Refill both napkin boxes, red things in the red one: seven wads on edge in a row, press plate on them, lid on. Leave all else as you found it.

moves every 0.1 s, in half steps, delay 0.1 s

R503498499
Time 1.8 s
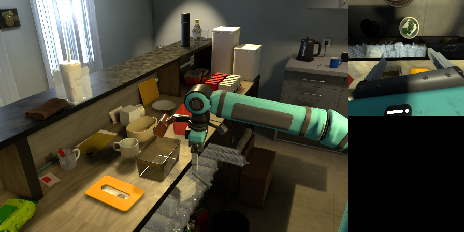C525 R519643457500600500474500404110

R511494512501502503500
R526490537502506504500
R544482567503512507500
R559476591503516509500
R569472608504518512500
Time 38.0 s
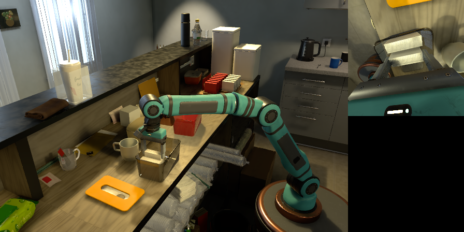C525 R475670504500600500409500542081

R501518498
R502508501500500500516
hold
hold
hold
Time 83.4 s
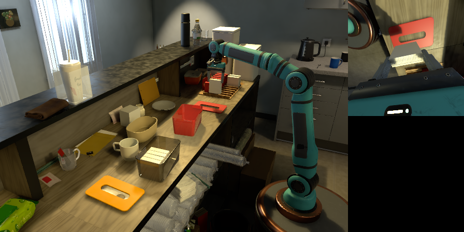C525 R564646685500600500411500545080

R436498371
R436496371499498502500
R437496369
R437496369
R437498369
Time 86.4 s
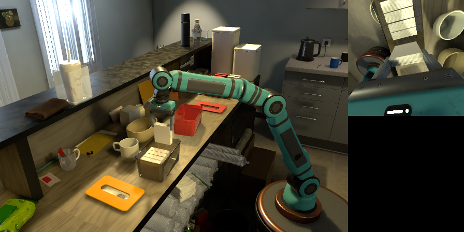C525 R484646525500600501408500540080

hold
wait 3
R502496504
R504496505
hold
hold
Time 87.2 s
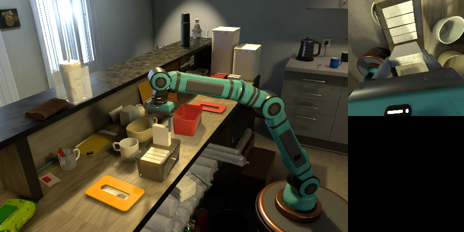C525 R483646523500600500408500539080

hold
R502522504
R502548504
R502576504
R502590501
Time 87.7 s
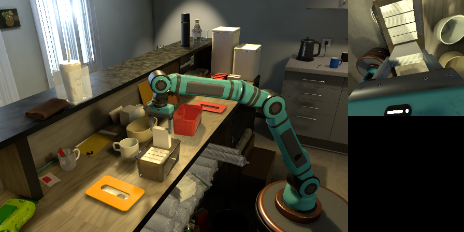C525 R483651524500600500408500539080

R502588501502500501500
R502578501
R501560498
R501550498
R501542496
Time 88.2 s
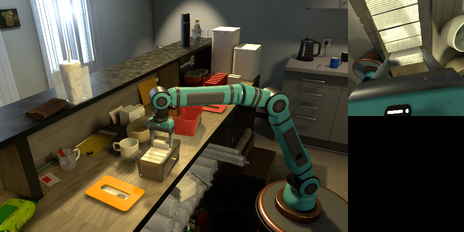C525 R483669524500600500408500539080

R499534497
R501520498
R500508500500500500516
hold
hold
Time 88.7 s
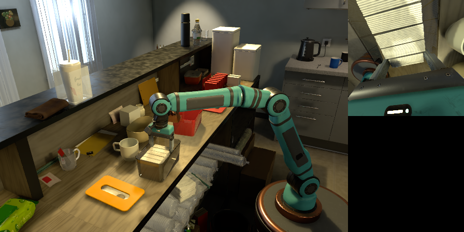C525 R482674523500600501408500539096

hold
hold
R503496502
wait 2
R502468501
R503442502
R510424514
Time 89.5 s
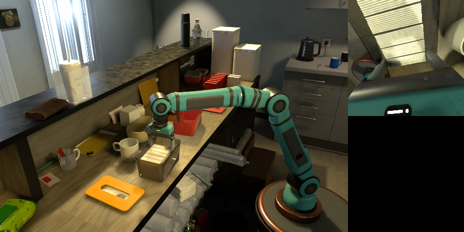C525 R482673523500600501408500539096

R519432532
R534454564
R549476592499500502505
R560490614499502502500
R566494623
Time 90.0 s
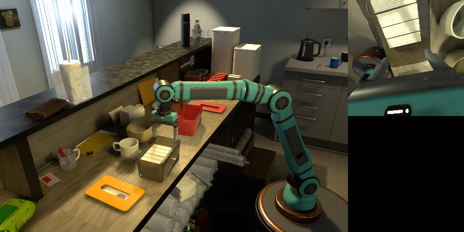C525 R488662534500600500408500539101

R567496626
R565498627
R567496628501502498500
R567496628
R568496627
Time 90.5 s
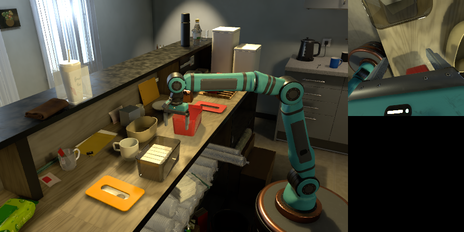C525 R501662560500600500409500540101

R567496626
R568498627
R567498628
R567498628
R565496627502502501500
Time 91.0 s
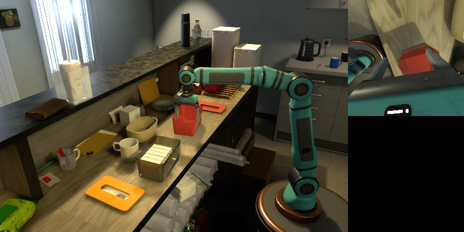C525 R515662587500600500409500541101

R567496626
R567496626
R567498626501502498500
R567498626
R567498626
